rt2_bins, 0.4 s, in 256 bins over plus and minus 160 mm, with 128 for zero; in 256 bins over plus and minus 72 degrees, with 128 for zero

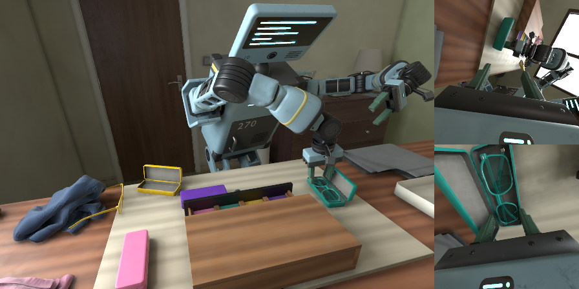R 461 36 853, -6 17 -98, -35 -93 -14, 53. L 456 267 1046, 0 -82 -58, 0 -58 82, 66. Base. Camera 923 -543 1277, -85 36 -39, 41 91 -5

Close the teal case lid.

0 129 126 139 128 127 128 226 128 128 128 128 128 128 103 128 128 128
